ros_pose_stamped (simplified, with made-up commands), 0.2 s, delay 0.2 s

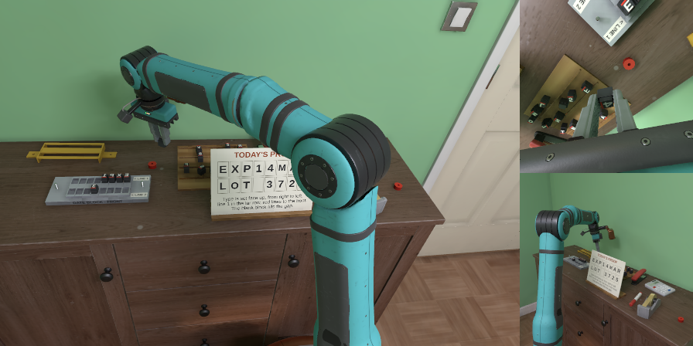R 606 469 129, 13 -10 -99, 46 89 -3, 21. Camera -249 284 745, 76 -9 -64, -4 -99 9
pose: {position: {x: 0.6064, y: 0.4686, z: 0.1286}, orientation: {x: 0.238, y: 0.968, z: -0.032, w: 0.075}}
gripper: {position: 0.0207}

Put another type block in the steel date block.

pose: {position: {x: 0.5643, y: 0.5759, z: 0.1255}, orientation: {x: 0.518, y: 0.847, z: -0.087, w: 0.077}}
gripper: {position: 0.0000}
